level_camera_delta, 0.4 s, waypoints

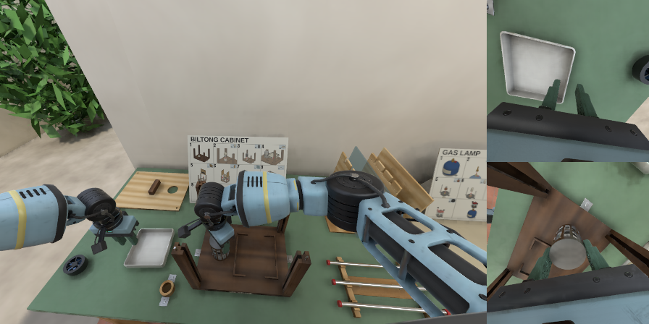R -77 562 271, 1 100 0, -66 1 75, 58. L -394 602 291, 0 100 0, -100 0 0, 30. Base. Head -6 40. Camera 659, 0 64 76, 100 0 0

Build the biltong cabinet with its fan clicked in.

R500501500500500500518 L500500500 B500500500 E500501
